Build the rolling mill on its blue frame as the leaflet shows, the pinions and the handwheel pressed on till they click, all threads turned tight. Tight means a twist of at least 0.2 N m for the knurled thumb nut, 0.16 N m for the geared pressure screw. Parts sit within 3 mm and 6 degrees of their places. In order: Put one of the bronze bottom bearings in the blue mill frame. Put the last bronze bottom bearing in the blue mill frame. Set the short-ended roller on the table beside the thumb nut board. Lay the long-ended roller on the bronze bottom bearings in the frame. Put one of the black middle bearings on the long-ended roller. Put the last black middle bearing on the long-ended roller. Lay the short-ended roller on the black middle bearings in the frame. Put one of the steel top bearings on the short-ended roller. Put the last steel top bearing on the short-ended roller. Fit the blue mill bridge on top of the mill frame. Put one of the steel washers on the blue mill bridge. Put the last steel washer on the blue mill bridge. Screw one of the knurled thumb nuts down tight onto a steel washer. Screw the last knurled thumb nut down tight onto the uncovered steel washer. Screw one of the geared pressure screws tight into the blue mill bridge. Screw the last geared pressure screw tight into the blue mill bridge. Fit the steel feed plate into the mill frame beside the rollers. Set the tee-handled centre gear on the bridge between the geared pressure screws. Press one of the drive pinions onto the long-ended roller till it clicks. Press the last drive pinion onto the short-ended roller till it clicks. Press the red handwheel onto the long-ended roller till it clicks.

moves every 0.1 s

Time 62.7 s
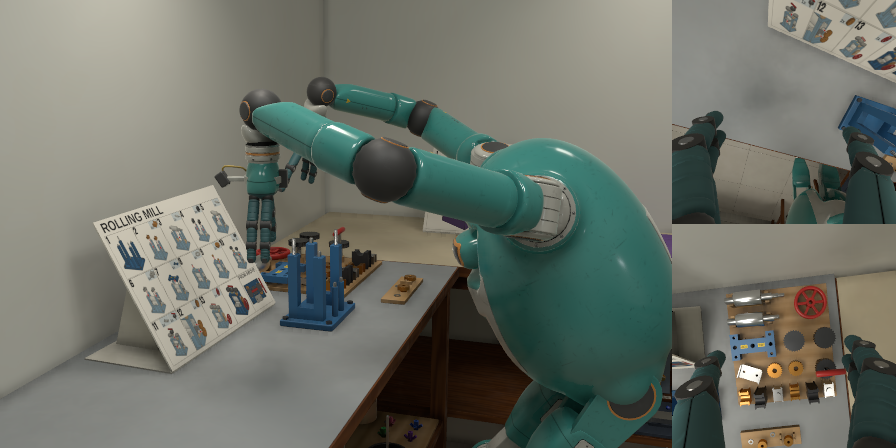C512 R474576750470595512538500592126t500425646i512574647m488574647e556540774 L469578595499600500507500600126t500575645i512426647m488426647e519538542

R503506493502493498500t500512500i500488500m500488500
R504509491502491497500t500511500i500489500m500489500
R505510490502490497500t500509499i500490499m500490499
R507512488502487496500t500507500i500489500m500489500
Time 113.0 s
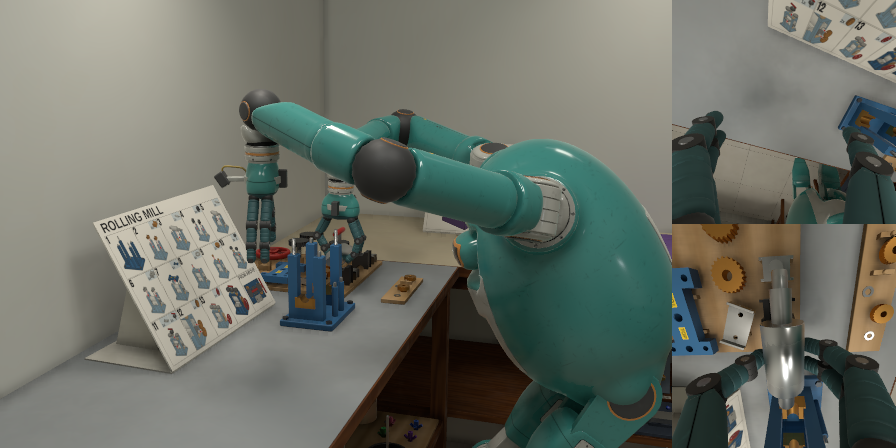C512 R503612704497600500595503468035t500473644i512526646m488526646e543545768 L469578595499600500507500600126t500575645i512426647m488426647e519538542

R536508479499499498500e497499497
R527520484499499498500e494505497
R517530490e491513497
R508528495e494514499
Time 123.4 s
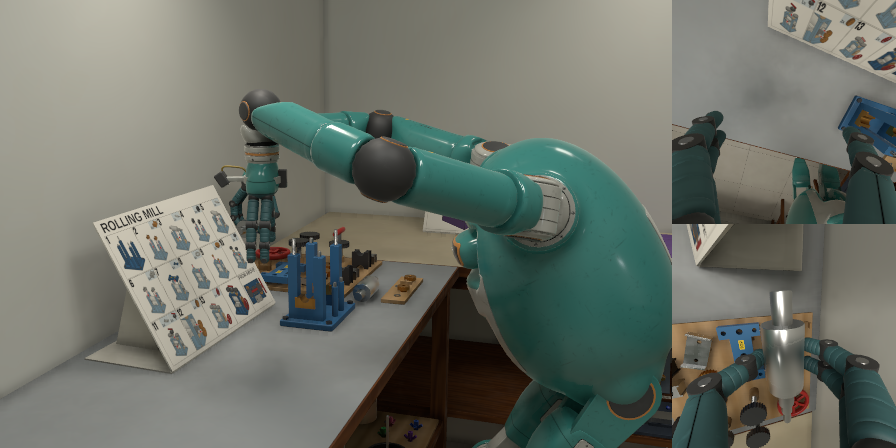C512 R450597719477597507408476532036t500473645i512526646m488526647e528544753 L469578595499600500507500600126t500575645i512426647m488426647e519538542

R525486463499499496500
R525486462499499497500
R526486463499500497500
R525485463499500497500
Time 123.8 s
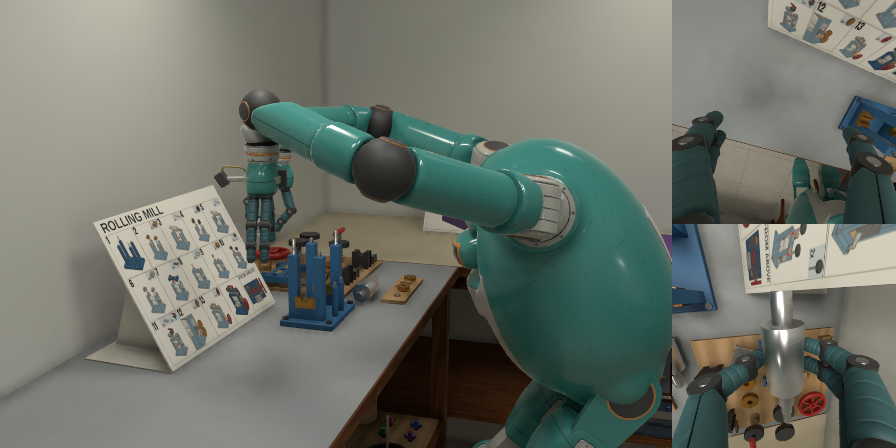C512 R461592703481598506407481531036t500473645i512526646m488526647e527541750 L469578595499600500507500600126t500575645i512426647m488426647e519538542

R525486463499500496500e496489489
R525486463499500496500e494489486
R525486463499500497500e493491485
R525487463498500497500e493491484
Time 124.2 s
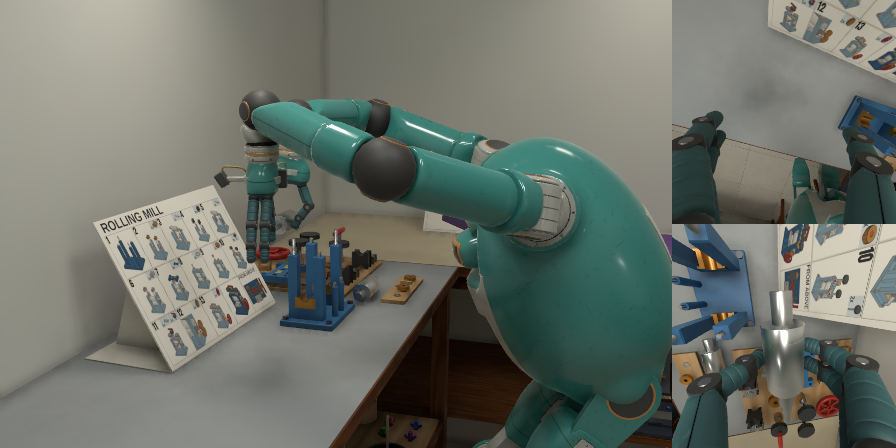C512 R473587686486599504406486532036t500474645i512526646m488526647e524537745 L469578595499600500507500600126t500575645i512426647m488426647e520538542

R525486464498500497500e493491483
R525486464499500497500e493490481
R525486463499499497500e493489479
R525491464499499496500e493494481
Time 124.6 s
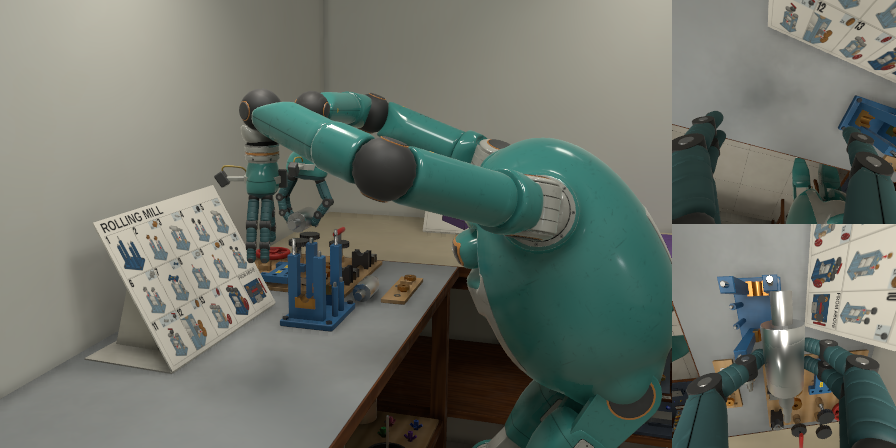C512 R484583670491600502405491531036t500474645i512526646m488526647e521533737 L469578595499600500507500600126t500575645i512426647m488426647e519538542

R522498467498500496500e492498481
R514515479e493506489
R506528492499500499500e495511498
R502531500e495515501
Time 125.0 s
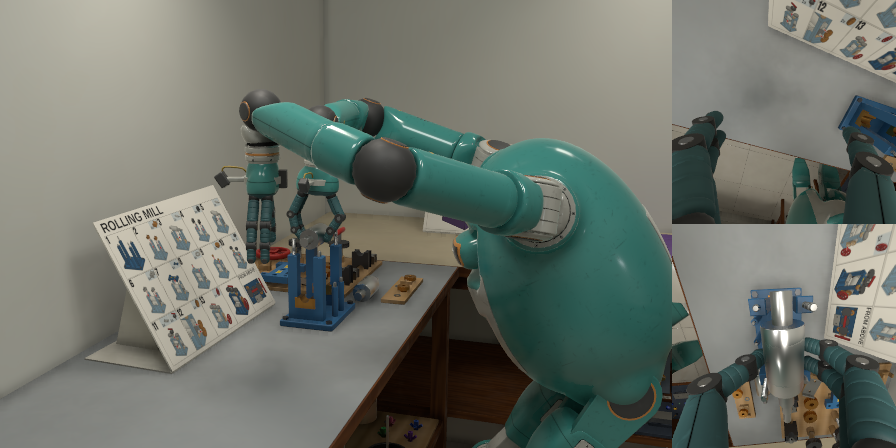C512 R489592663494600500405494532036t500474645i512526646m488526647e518536732 L469578595499600500507500600126t500575645i512426647m488426647e519538542

R500524500e497511502
R501523500e497511501
R501521500e497510501
R501521501e497511499
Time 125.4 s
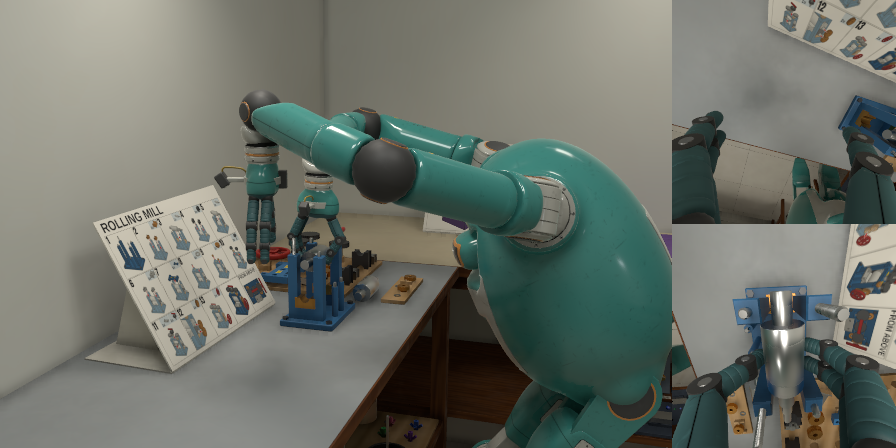C512 R489603663494600500405494531036t500474645i512526646m488526647e517542733 L469578595499600500507500600126t500575645i512426647m488426647e519538542

R500519500500500500500e497511499
R500517500e498507499
R501514500
R501507500
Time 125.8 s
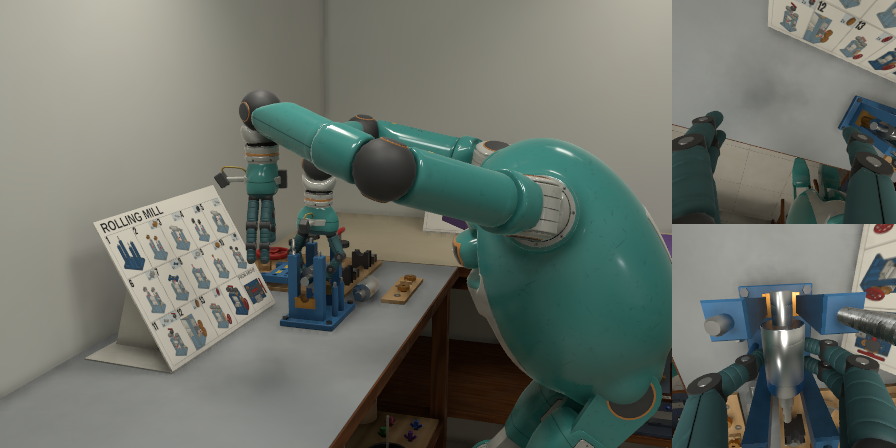C512 R489611663495600500405495531036t500474645i512526646m488526647e516546733 L469578595499600500507500600126t500575645i512426647m488426647e519538542

hold
hold
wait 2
R500499500
R500501500501500500500
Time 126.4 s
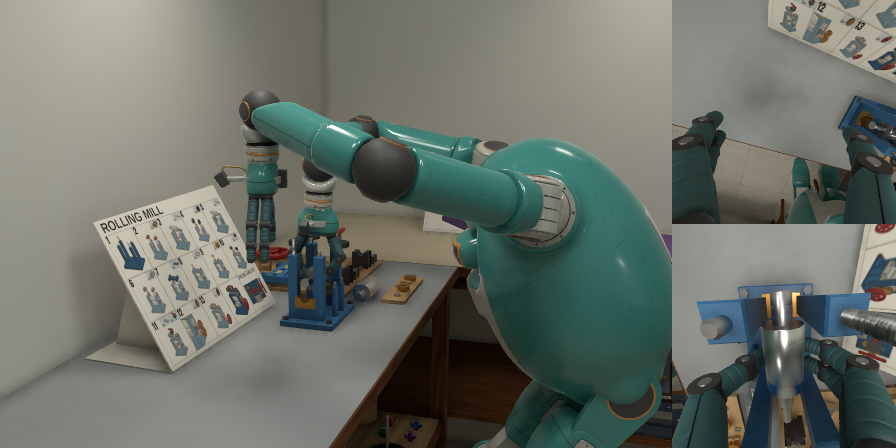C512 R489612663494600500405494531036t500474645i512526646m488526647e516546733 L469578595499600500507500600126t500575645i512426647m488426647e519538542

R501503500
R500502500501500499500
R500502500
R500502500501499500500
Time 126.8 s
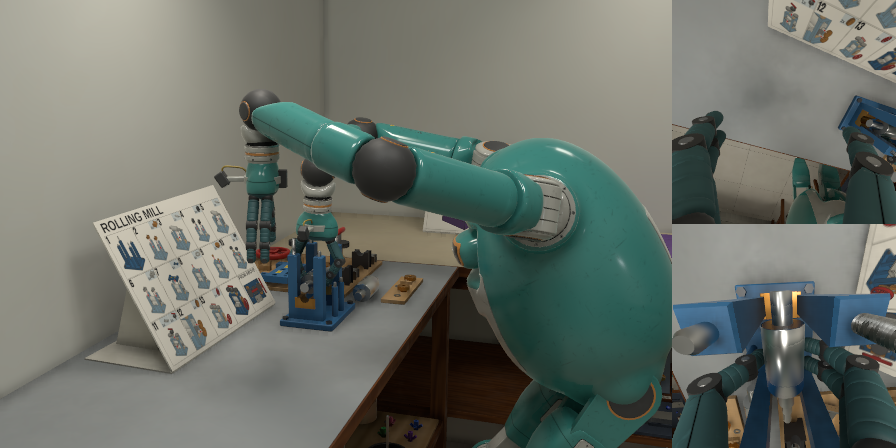C512 R489614663495600502405495531036t500474645i512526646m488526647e515547732 L469578595499600500507500600126t500575645i512426647m488426647e519538542

R501503500t500532486m500472489
R501502499
R501502499
R501502500
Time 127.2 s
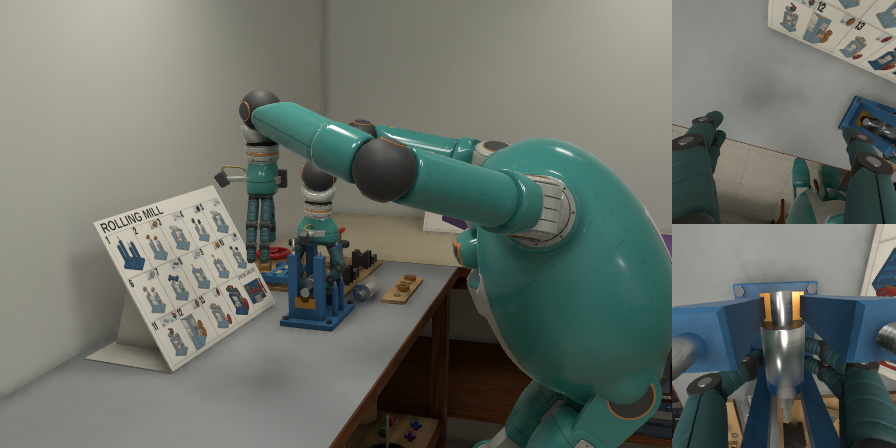C512 R489617663495600502405495530036t500474645i512526646m488526647e515549731 L469578595499600500507500600126t500575645i512426647m488426647e519538542

R501502500
R500502500
R500502500
R500501500
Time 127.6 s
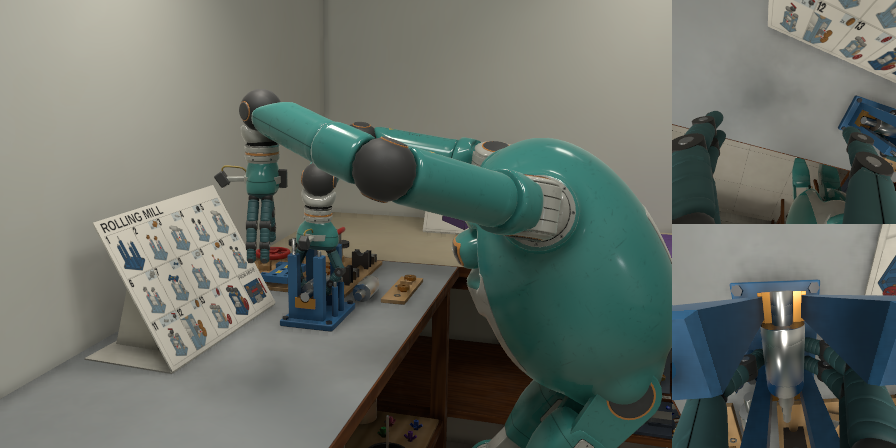C512 R489619663495600502405495531036t500474645i512526646m488526647e515550731 L469578595499600500507500600126t500575645i512426647m488426647e519538542

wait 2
R501501500t500517495i500485496m500485496
Rt500499500i500499500m500499500
Rt500498500i500501500m500501500
Rt500497500i500503500m500503500
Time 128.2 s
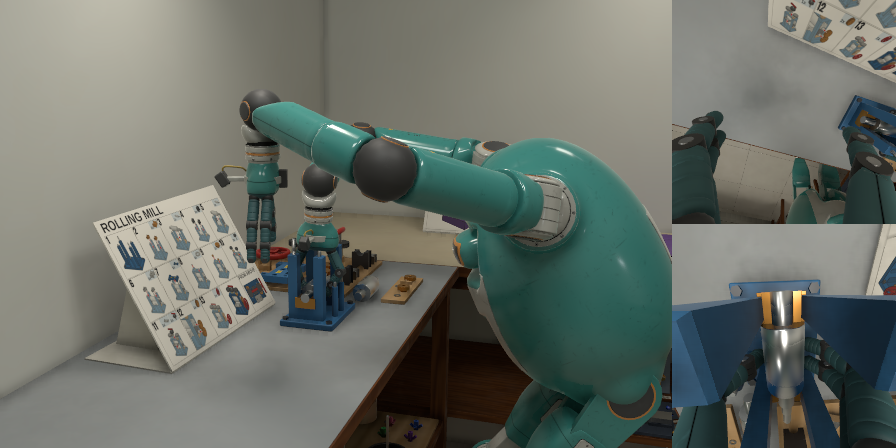C512 R489619663495600502405494531039t500472645i512528647m488528647e514550731 L469578595499600500507500600126t500575645i512426647m488426647e519538542

Rt500497500i500503500m500503500
R500501500t500495500i500504500m500505500
Ri500504500
Ri500502500
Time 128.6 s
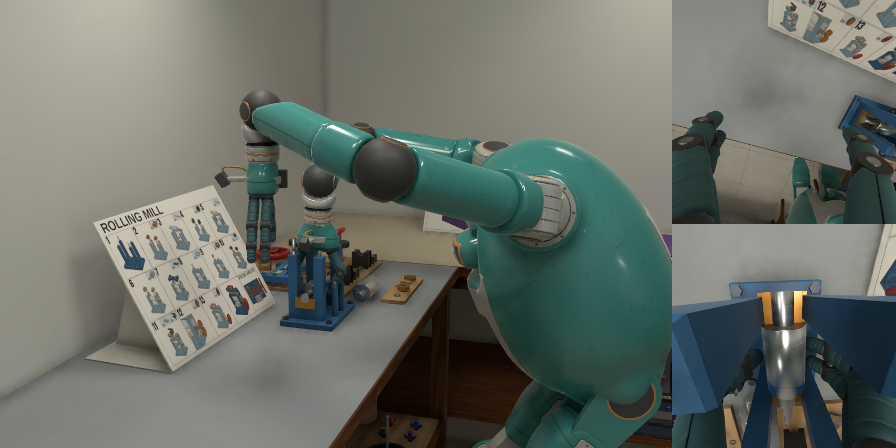C512 R489620663495600502405495530048t500467645i512532647m488532647e514550731 L469578595499600500507500600126t500575645i512426647m488426647e519538542

R500500500i500501500m500501500
hold
hold
R500501500
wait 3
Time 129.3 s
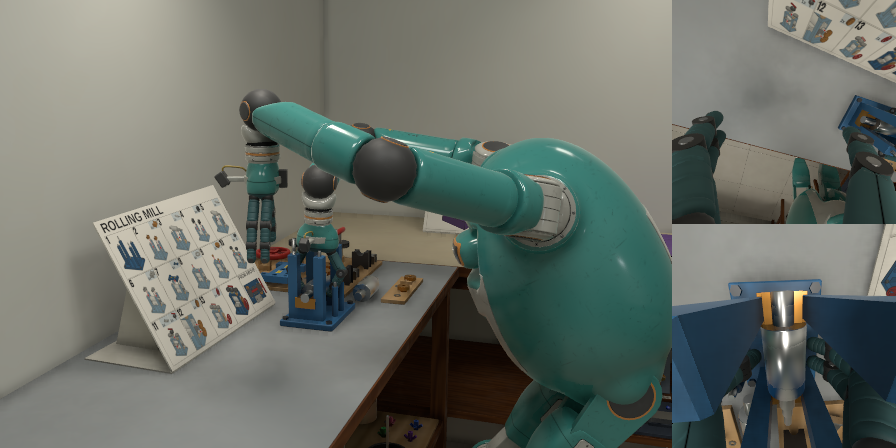C512 R489620663495600502405495530050t500466645i512533647m488533647e514551731 L469578595499600500507500600126t500575645i512426647m488426647e519538542

R500490500
R500479500
R500466500
R500457500
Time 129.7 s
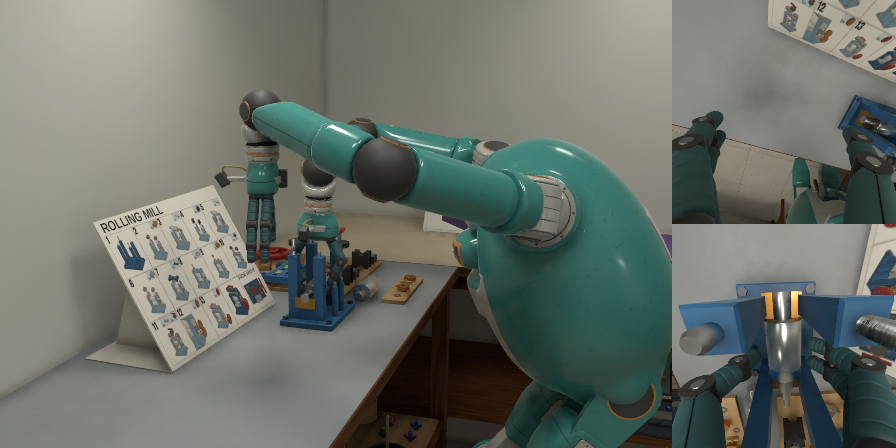C512 R489611663495600502405495531050t500466645i512533647m488533647e515546732 L469578595499600500507500600126t500575645i512426647m488426647e519538542

R500452500e506474500
R500450501500502500500t500503501i500496500m500495500e507472497
R500449503500511500500t500504501i500495500m500494500
R501451507500521499500t500504500i500495500
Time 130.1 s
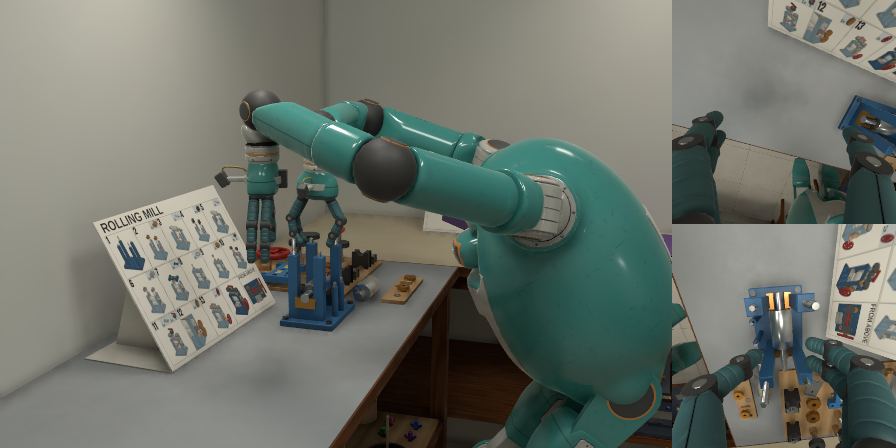C512 R489590663495600502407495537045t500468646i512530647m488530647e518535731 L469578595499600500507500600126t500575645i512426647m488426647e519538542

R504459517499527499500t500505500i500495500m500495500
R507472526499530500500t500507498i500495499m500494498
R508489529500531500500t500503500i500498500m500498500
R508504529500531500500t500506499i500495499m500494499e516496525
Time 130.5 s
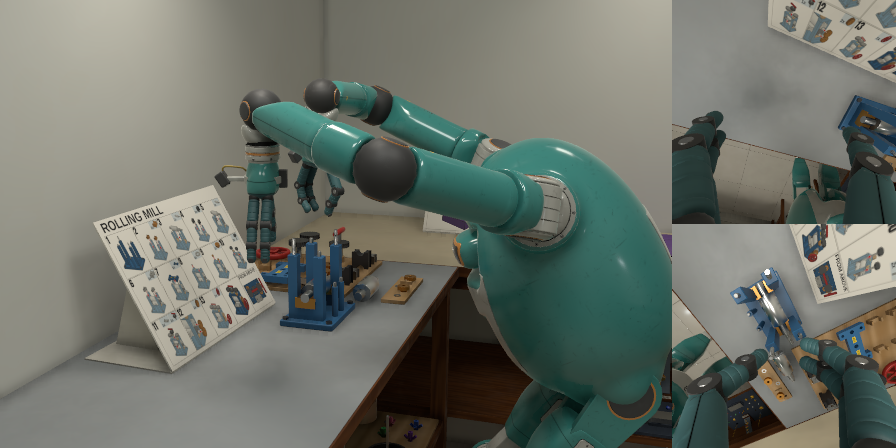C512 R492577673496600502432496573033t500474645i512525646m488524646e524529739 L469578595499600500507500600126t500575645i512426647m488426647e519538542

R509517533500530499500t500499501i500500501m500501501e517501528
R510525537500528500500i500501500
R511530539500525500500
R511532539500523500500i500501500m500502500
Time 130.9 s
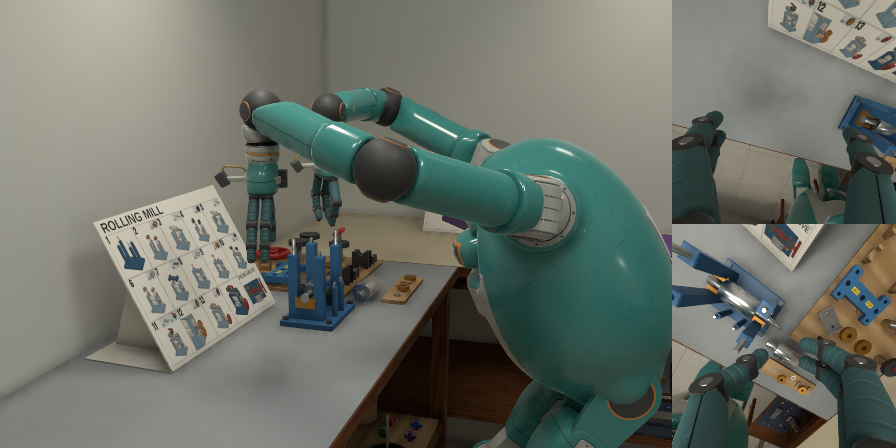C512 R496587689498600503469497595034t500474646i512525646m488524647e532531752 L469578595499600500507500600126t500575645i512426647m488426647e519538542

R510532538500522500500
R510532538500522499500
R511532539500522500500
R511532538501522500500e526509523
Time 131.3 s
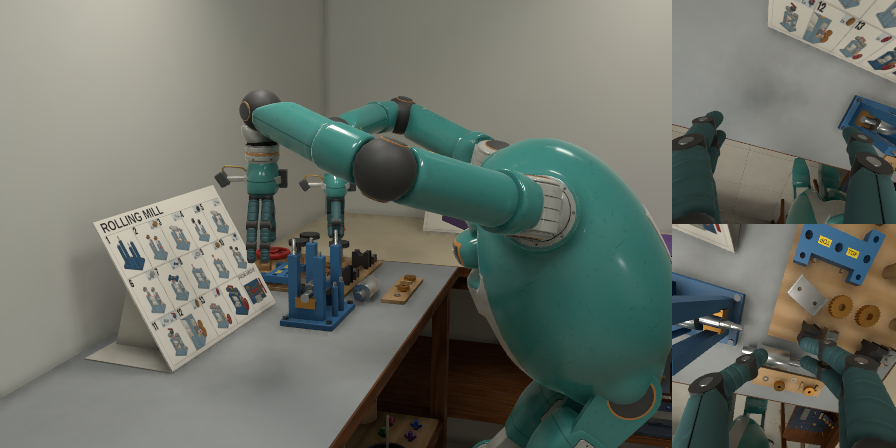C512 R500601706499600503502497600035t500474646i512525646m488526647e543538765 L469578595499600500507500600126t500575645i512426647m488426647e520538542

R509530531501521500500e520507516
R506528523500519500500
R504523514500513500500
R502518506501508500500
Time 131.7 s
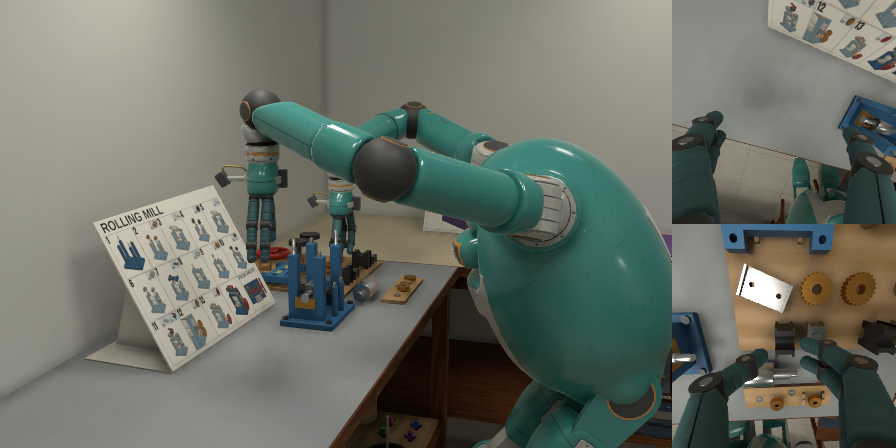C512 R503614717501600503529497596035t500474646i512525646m488526647e549541771 L469578595499600500507500600126t500575645i512426647m488426647e519538542

R500510501
R500503499500501500500
R500500500
hold
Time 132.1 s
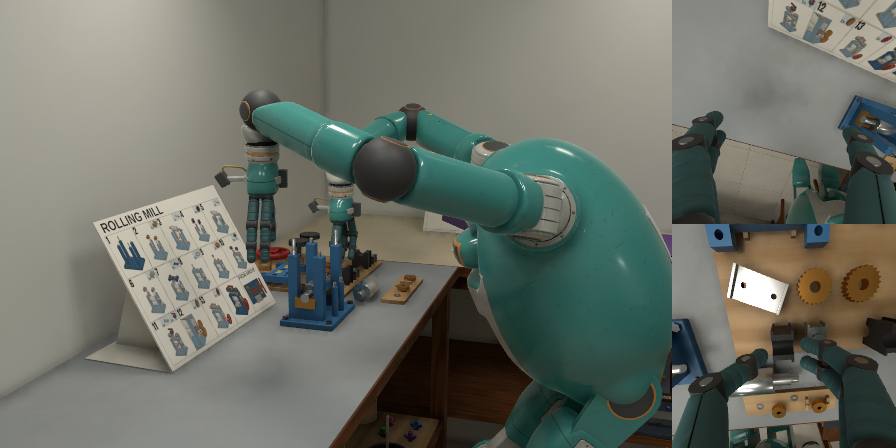C512 R503616717501600503533497594035t500474646i512525646m488526647e549542771 L469578595499600500507500600126t500575645i512426647m488426647e519538542

hold
R500505499499500500500
R500511499
R500514499
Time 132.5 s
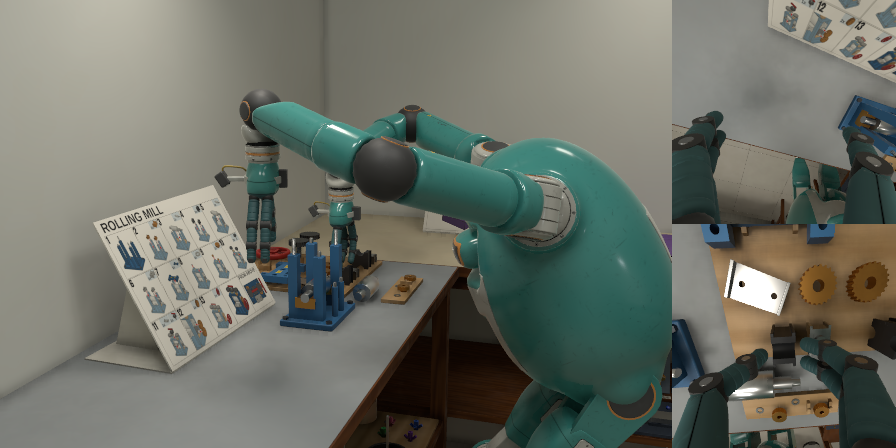C512 R503619717501600503533497594035t500474646i512525646m488526647e549543771 L469578595499600500507500600126t500575645i512426647m488426647e519538542

R500514500
R500513500
R500511500
R500507500
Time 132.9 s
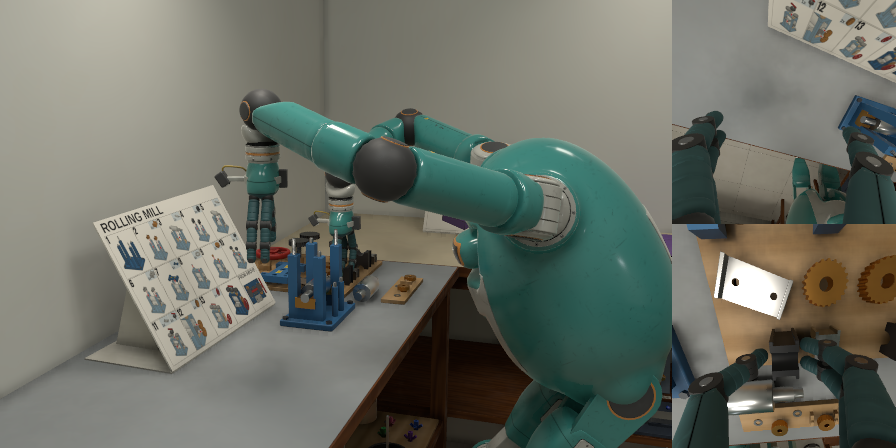C512 R503625717501600503533497594035t500474646i512525646m488526647e547545771 L469578595499600500507500600126t500575645i512426647m488426647e519538542

hold
hold
Rt500504500i500496500m500495500
Rt500508500i500493500m500492500
Rt500507498i500495499m500494499
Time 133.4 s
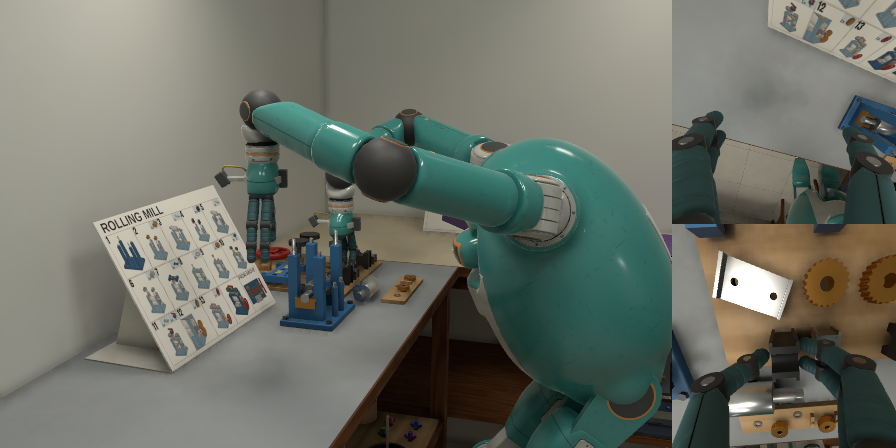C512 R503625717501600503533497594029t500477646i512523647m488522647e547546771 L469578595499600500507500600126t500575645i512426647m488426647e519538542

Rt500503500i500498500m500497500
Rt500505498i500496499m500495498
Rt500515495i500489497m500488496
Rt500525489i500481493m500481493
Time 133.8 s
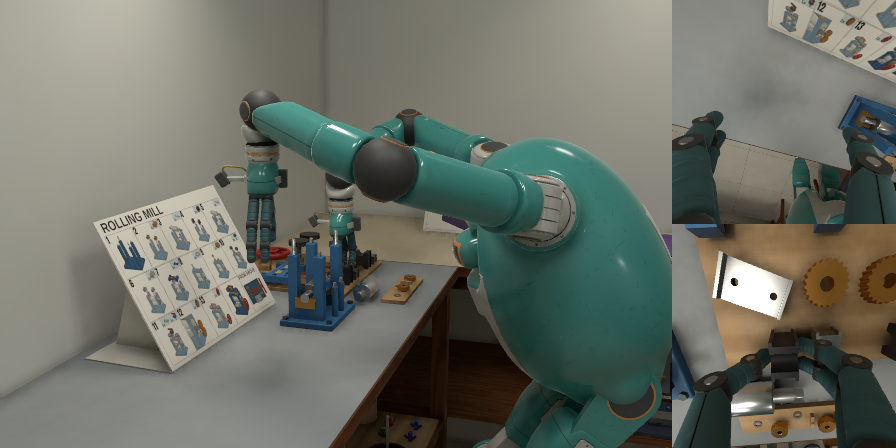C512 R503625717501600503533497594024t500479645i512520646m488520646e547546771 L469578595499600500507500600126t500575645i512426647m488426647e519538542

Rt500526488i500480492m500480492
Rm500479492
hold
hold
R500490500
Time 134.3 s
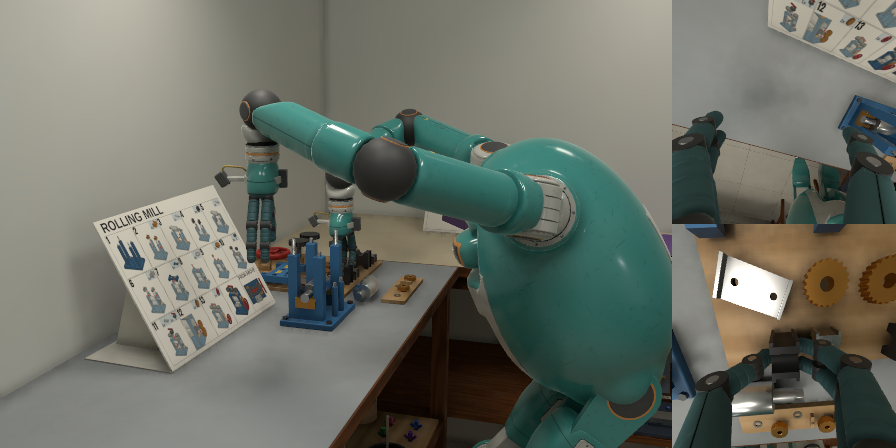C512 R503625717501600503533497594022t500481645i512520646m488520646e547546771 L469578595499600500507500600126t500575645i512426647m488426647e519538542

R500479499
R499467495e503486498
R497458491e500483495
R494454483e493483490
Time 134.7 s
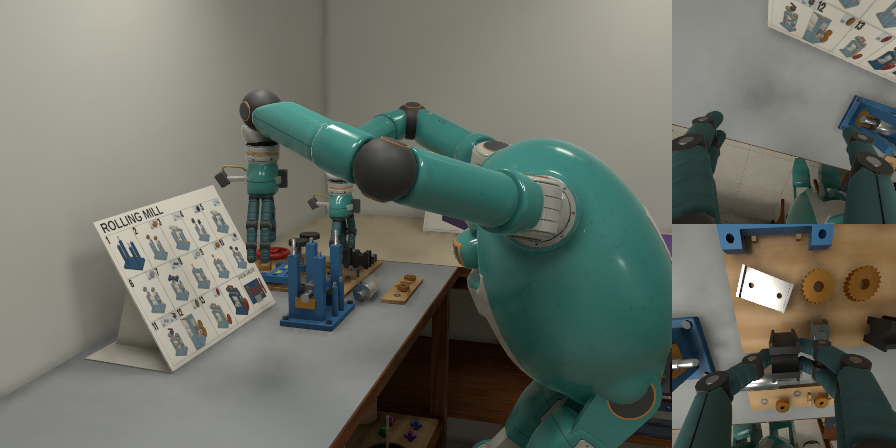C512 R503611715500600502533498594022t500481645i512520646m488520646e548540770 L469578595499600500507500600126t500575645i512426647m488426647e519538542

R492456475
R490461468
R489466463
R488470460
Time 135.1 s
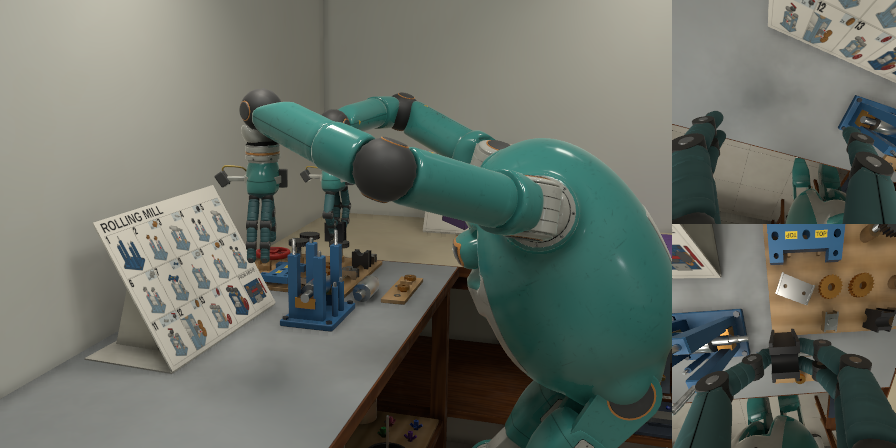C512 R499594701501600503533497594022t500481645i512520646m488520646e540534761 L469578595499600500507500600126t500575645i512426647m488426647e519538542

R488471458e475484468
R488472458e477483465
R488472458500499500500
R488472458
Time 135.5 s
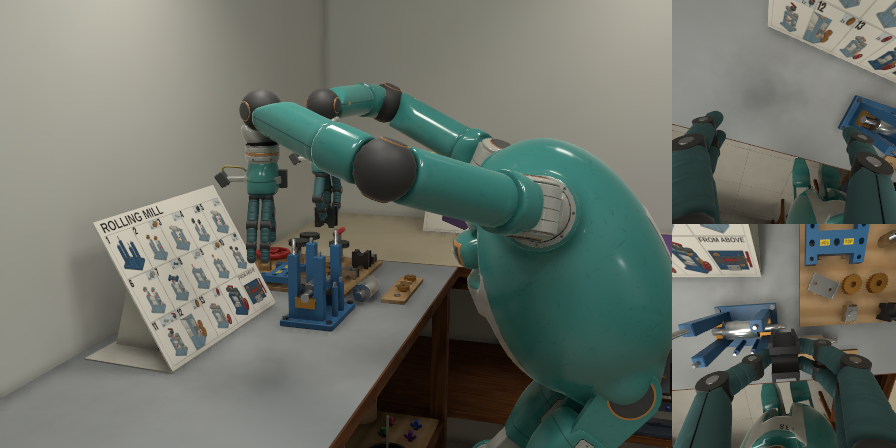C512 R494581683501600503532497595022t500481645i512520646m488520646e529527746 L469578595499600500507500600126t500575645i512426647m488426647e519538542

R487471458
R487473458
R488475457
R488486456e490490456
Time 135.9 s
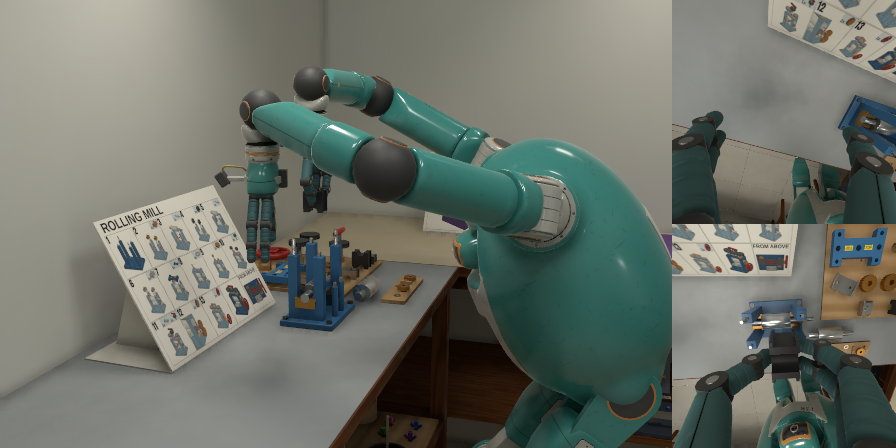C512 R488569664501600502532497595022t500481645i512520646m488520646e522522727 L469578595499600500507500600126t500575645i512426647m488426647e519538542

R488502459e489498459
R491522471e490509476
R495538486
R499537496
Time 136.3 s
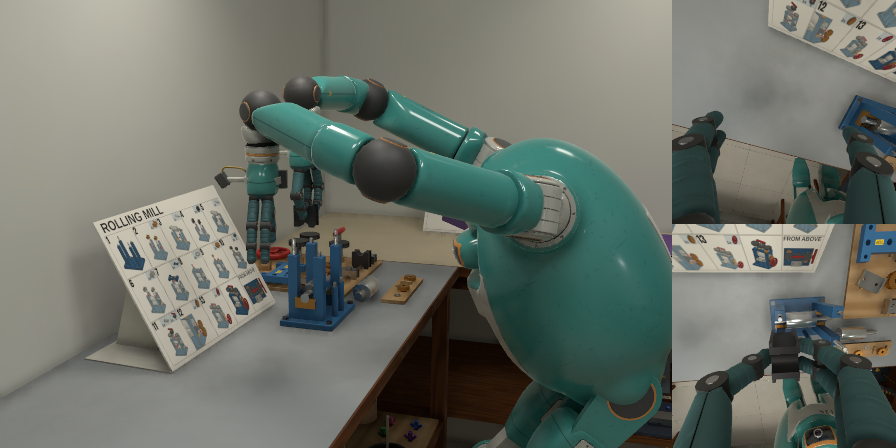C512 R485577651501600503532497595022t500481645i512520646m488520646e518525715 L469578595499600500507500600126t500575645i512426647m488426647e519538542

R500528500
R501521500
R500516500
R500509500
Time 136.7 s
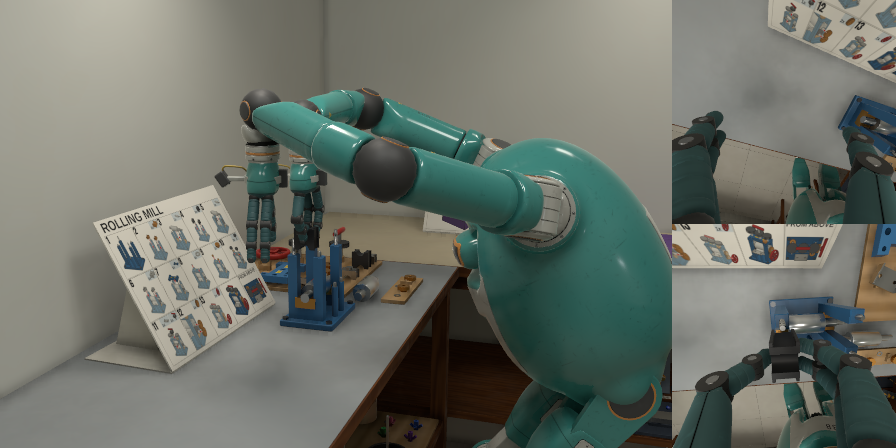C512 R485587650501600503532497595022t500481645i512520646m488520646e516530716 L469578595499600500507500600126t500575645i512426647m488426647e519538542

hold
hold
hold
R500501500500499500500
R500503500500498501500
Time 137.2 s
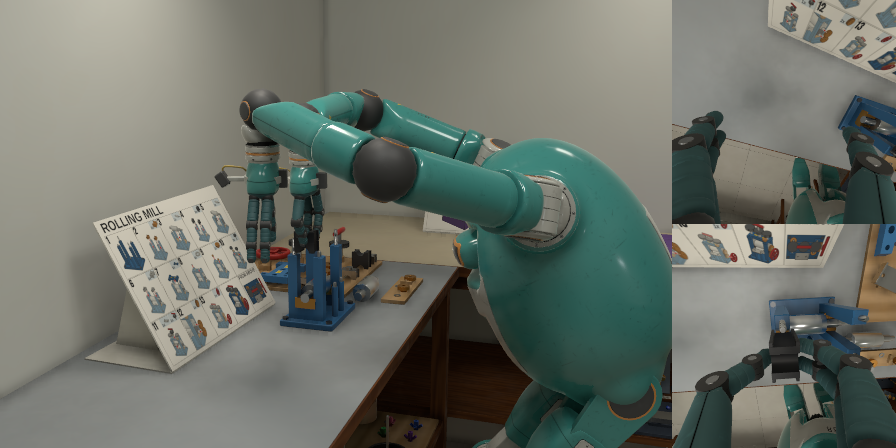C512 R485588650501600502532498595022t500481645i512520646m488520646e516530716 L469578595499600500507500600126t500575645i512426647m488426647e519538542

R500504500
R500504500
R500504500
R500504499
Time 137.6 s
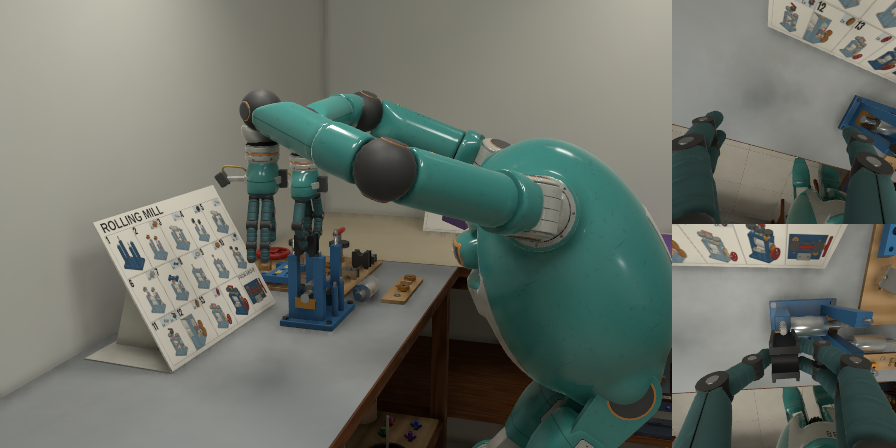C512 R485590650500600502530498595022t500481645i512520646m488520646e516531717 L469578595499600500507500600126t500575645i512426647m488426647e519538542

R500504499
R500504500
R500503500
hold
